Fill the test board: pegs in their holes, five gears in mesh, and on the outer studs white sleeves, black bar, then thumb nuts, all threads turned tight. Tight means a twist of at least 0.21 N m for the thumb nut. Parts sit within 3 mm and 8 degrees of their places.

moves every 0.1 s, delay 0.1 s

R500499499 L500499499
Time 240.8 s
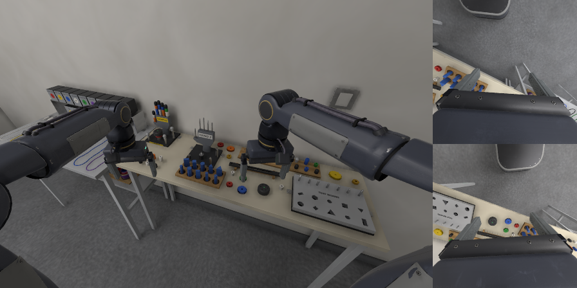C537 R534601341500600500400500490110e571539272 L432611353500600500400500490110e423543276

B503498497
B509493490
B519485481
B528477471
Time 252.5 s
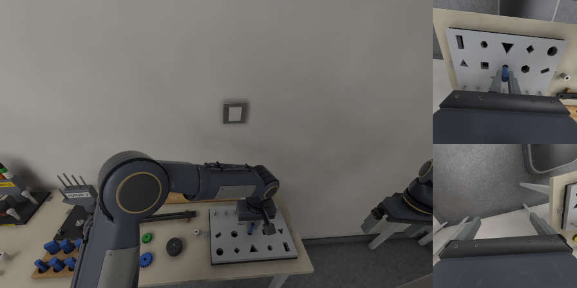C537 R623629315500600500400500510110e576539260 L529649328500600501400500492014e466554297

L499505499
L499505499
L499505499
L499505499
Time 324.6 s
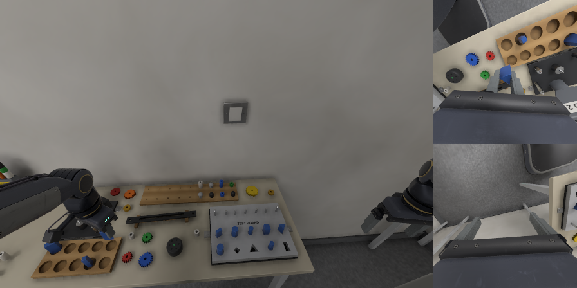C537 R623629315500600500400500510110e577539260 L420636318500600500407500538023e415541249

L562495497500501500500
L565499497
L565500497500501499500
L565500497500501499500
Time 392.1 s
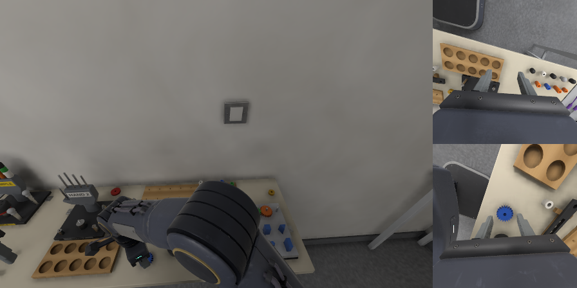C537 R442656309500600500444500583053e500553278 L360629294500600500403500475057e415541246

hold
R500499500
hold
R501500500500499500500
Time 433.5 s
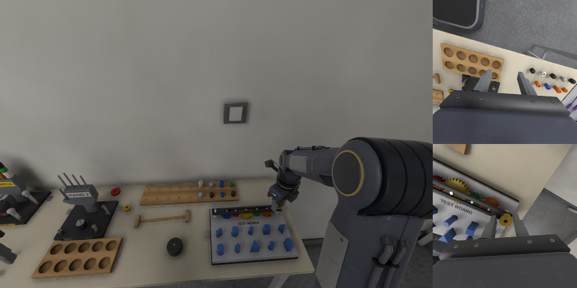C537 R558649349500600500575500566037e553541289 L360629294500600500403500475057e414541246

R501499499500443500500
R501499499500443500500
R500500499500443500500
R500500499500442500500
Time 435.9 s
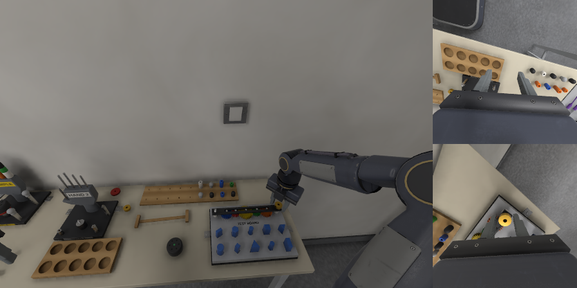C537 R558649349500600501575500434027e579547287 L360629294500600500403500475057e414541246

hold
hold
R500499499500504500500
R500499499500524500500
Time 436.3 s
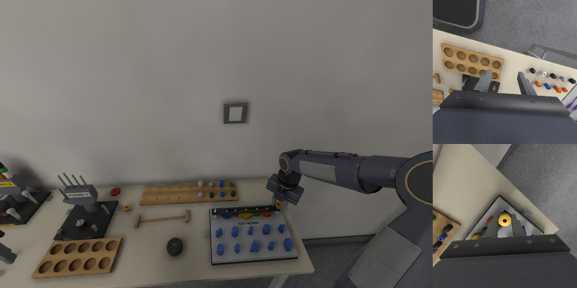C537 R558649349500600500575500433026e579547287 L360629294500600500403500475057e414541246

R500499499500545500500
R500499499500555500500
R500499499500558500500
R500499499500558500500
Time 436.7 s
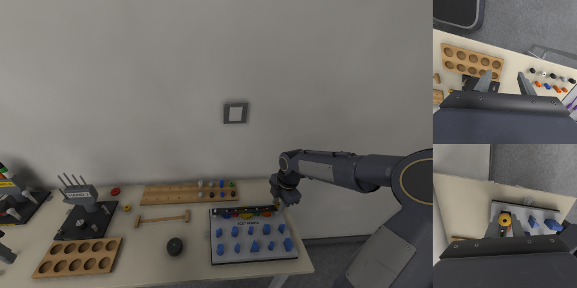C537 R558649349500600500511500401026e576545287 L360629294500600500403500475057e414541246

R500499499500558500500
R500499499500556500500
R500499499500557500500
R500499498500557500500
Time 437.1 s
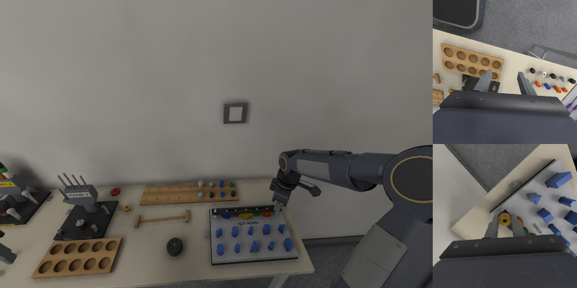C537 R558649349500600500440500420026e573545287 L360629294500600500403500475057e414541246

R500499498500557500500
R500499498500557500500
R500499498500558500500
R500499498500558500500
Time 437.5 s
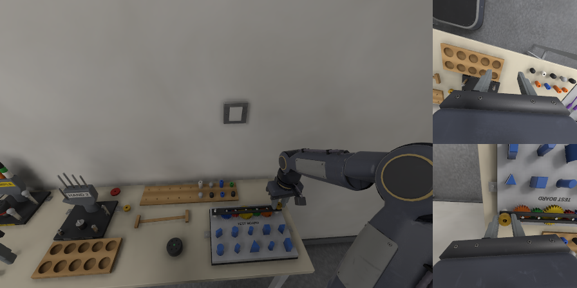C537 R558649349500600500400500501026e569543288 L360629294500600500403500475057e414541246

R499499498500558500500
R499499498500558500500
R499499498500556500500
R499499498500557500500
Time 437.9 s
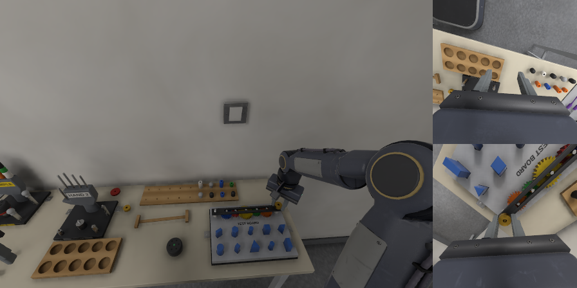C537 R559649349500600500435500576026e565542288 L360629294500600500403500475057e414541246

R499499498500557500500e485498502
R499499498500557500500
R499499498500557500500
R499499499500557500500
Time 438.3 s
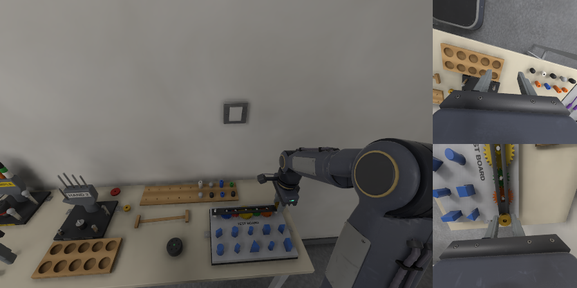C537 R559649349500600500503500600026e561542288 L360629294500600500403500475057e414541246

R499499499500557500500
R499499499500556500500
R499499499500557500500
R499499499500558500500
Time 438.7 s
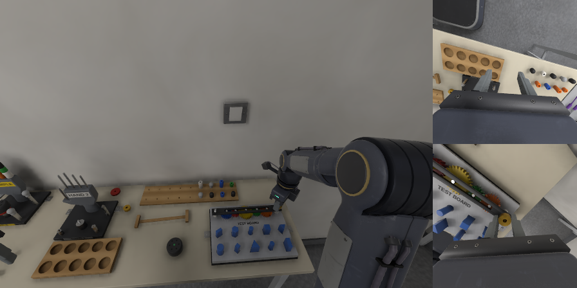C537 R559649349500600500583500555026e552541289 L360629294500600500403500475057e414541246

R499499499500553500500e472501504
R499499500500534500500
R499499500500512500500
hold
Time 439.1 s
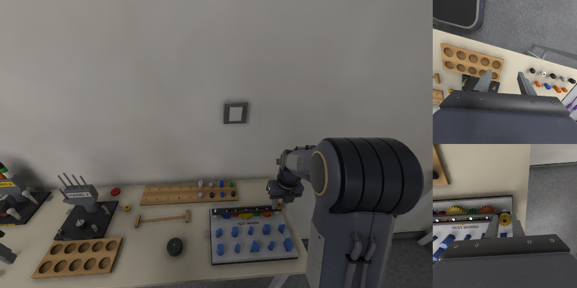C537 R559649349500600500600500507026e545541290 L360629294500600500403500475057e414541246

hold
R499498500501500501510e496501500
R499498500501496501500e493501500
R499498500501476500500
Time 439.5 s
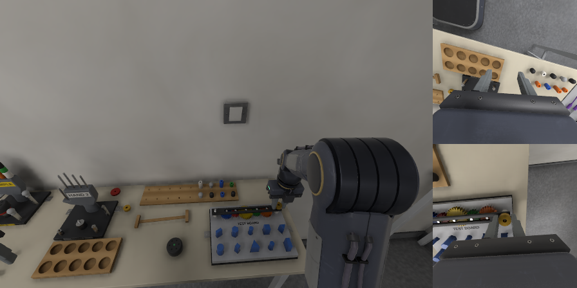C537 R558649349499600500600501507026e544541290 L360629294500600500403500475057e414541246

R499498500500454500500
R501499499500443500500
R501499499500441501500
R501499499500442501500
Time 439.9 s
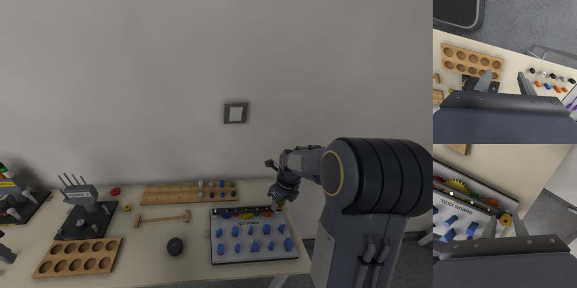C537 R558649349500600500574500567036e548541289 L360629294500600500403500475057e414541246

R501500500500444500500
R500500499500443500500
R500499499500443500500
R501499499500443500500
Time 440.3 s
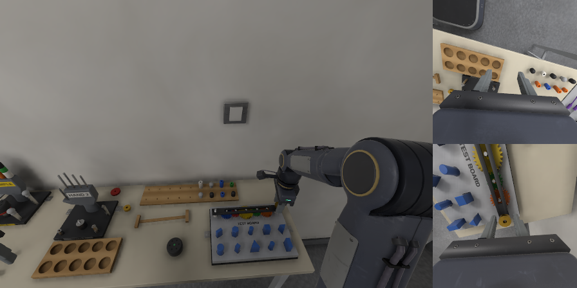C537 R558649349500600499500501600036e557541289 L360629294500600500403500475057e414541246

R501500499500442500500
R501500499500442500500
R501499499500442500500
R501499499500442500500
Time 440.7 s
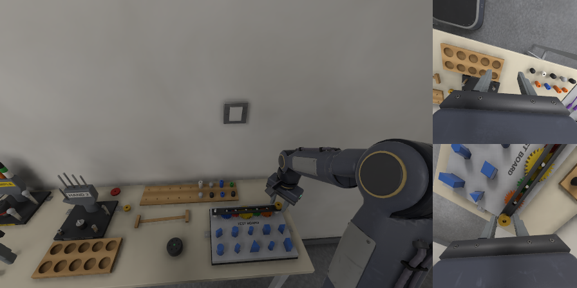C537 R558649349500600500425501567036e562542288 L360629294500600500403500475057e414541246

R500500499500442500500
R500500499500443500500
R501499500500443500500
R501499500500442500500
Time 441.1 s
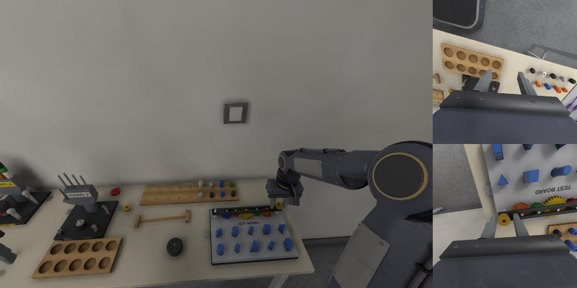C537 R558649349501600500403501477036e568543288 L360629294500600500403500475057e414541246

R500500499500443500500
R500500499500442500500
R500499499500442500500
R501499499500443500500
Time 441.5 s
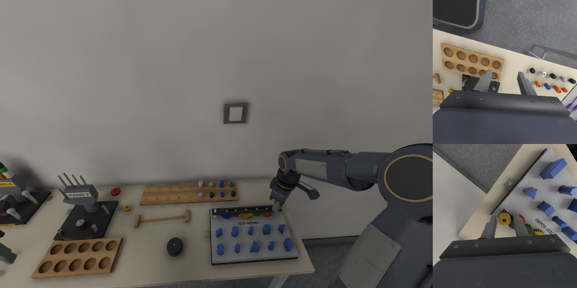C537 R558649350501600501452501412036e572544287 L360629294500600500403500475057e414541246

R501500499500443500500
R500500499500443500500
R500499500500443500500
R500499500500442500500
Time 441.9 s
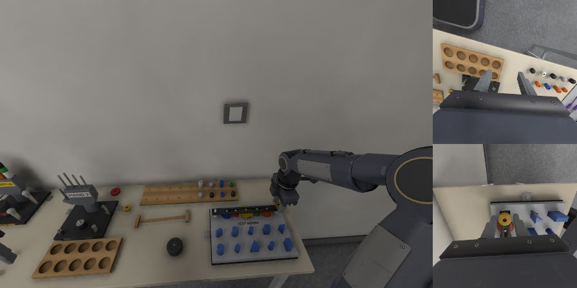C537 R558649350500600501534500406036e575545287 L360629294500600500403500475057e414541246

R501500499500447500463
R501500499500467500500
R500499499500487500500
hold
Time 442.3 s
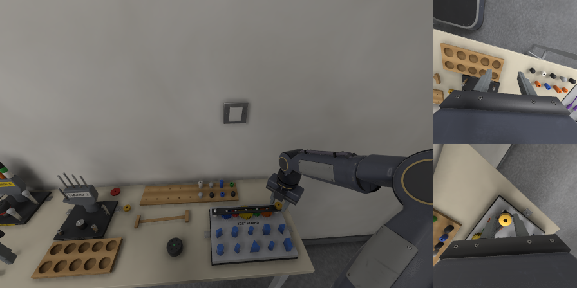C537 R558649350500600500576500435031e577546287 L360629294500600500403500475057e414541246

hold
hold
R500500500501504500500
R500500500501524500500
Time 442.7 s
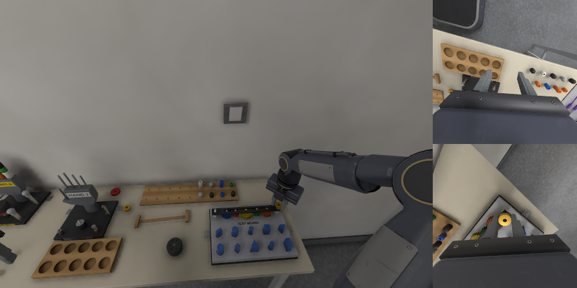C537 R558649349500600501575500434026e577546287 L360629294500600500403500475057e414541246

R500500500500545501500
R500500500500555501500
R500500500501557500500
R500500500501558500500
